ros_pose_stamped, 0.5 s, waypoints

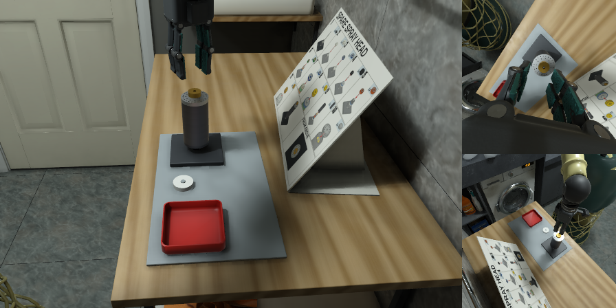R 635 232 228, -1 0 -100, 91 41 0, 42. Camera 644 -502 540, 8 80 -59, 100 -9 2
pose: {position: {x: 0.6347, y: 0.2323, z: 0.2282}, orientation: {x: -0.543, y: -0.840, z: 0.000, w: 0.004}}
gripper: {position: 0.0418}

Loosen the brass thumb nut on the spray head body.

pose: {position: {x: 0.6344, y: 0.2383, z: 0.2276}, orientation: {x: -0.566, y: -0.824, z: -0.003, w: 0.003}}
